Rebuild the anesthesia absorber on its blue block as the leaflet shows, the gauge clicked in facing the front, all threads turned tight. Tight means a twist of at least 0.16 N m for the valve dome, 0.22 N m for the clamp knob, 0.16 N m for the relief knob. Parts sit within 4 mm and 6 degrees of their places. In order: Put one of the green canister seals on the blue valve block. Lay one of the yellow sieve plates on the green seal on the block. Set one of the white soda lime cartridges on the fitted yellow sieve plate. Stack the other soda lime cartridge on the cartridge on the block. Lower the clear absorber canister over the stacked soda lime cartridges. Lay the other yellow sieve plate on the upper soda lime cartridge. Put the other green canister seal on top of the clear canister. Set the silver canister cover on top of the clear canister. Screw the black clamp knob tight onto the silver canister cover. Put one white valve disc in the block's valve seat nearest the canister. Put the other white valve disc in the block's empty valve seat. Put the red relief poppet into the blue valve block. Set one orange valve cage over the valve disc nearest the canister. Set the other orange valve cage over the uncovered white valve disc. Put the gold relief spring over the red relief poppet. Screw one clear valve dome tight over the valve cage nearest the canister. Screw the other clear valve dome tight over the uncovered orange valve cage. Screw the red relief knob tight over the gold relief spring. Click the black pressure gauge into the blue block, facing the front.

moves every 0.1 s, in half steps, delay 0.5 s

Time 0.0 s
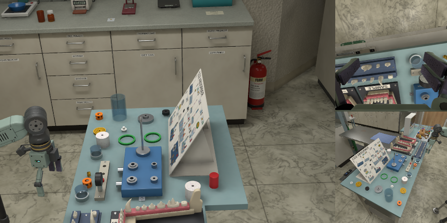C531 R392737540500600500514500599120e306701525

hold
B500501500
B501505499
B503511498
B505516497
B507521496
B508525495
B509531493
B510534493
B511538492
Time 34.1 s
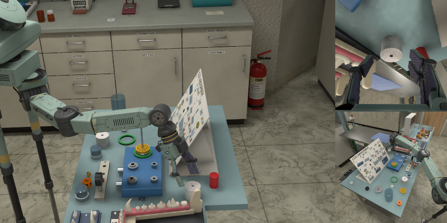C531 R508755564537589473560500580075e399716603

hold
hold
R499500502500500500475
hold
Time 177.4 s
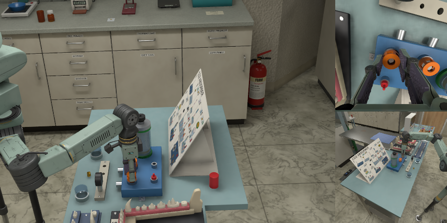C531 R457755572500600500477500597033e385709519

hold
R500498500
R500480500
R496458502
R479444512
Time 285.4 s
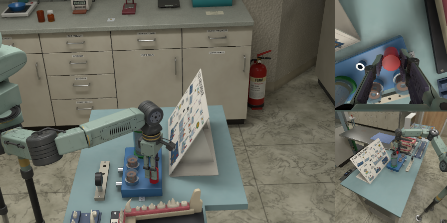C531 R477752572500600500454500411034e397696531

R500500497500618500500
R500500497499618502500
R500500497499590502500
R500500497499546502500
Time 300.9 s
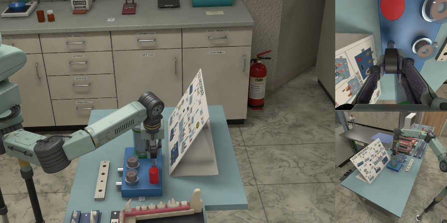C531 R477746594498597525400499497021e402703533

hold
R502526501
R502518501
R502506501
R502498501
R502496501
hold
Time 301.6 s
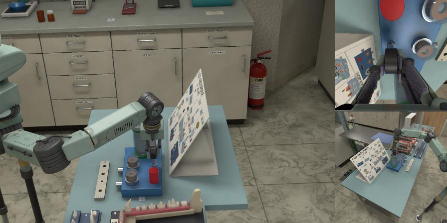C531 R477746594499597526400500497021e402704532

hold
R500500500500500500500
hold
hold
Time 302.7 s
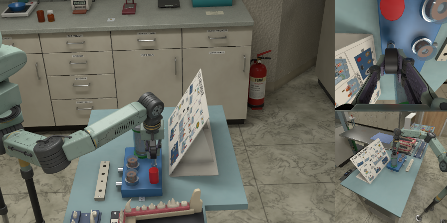C531 R477746594498597526400499497021e402703532

R502458491
R502444487
R502436481
R501434478
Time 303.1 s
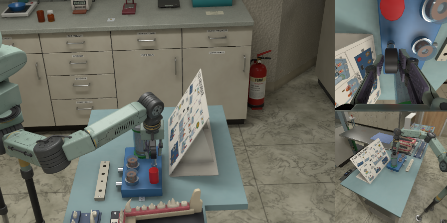C531 R477746593498597526400499497032e402703532

R502428471500502500513
R502424461
R501424456500500500519
R500436457
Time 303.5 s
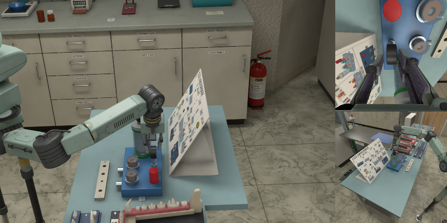C531 R477736591498597525400499497032e402700534

R500460467
R501482476
R502498484
hold
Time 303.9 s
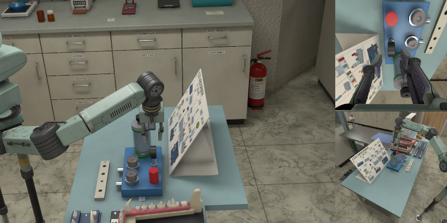C531 R478721584498597525400499497042e400693536

hold
hold
hold
hold
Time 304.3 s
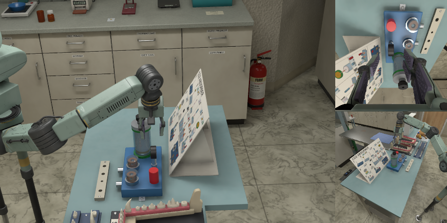C531 R478713578498597525400499497052e399689537

hold
hold
hold
hold
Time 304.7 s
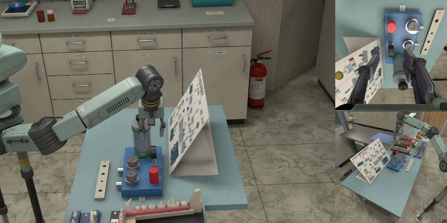C531 R478714577498597525400499497052e399689537

hold
hold
hold
hold
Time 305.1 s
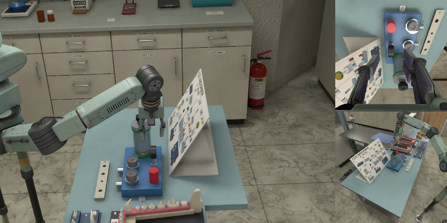C531 R478714577498597525400499497052e399689537

done
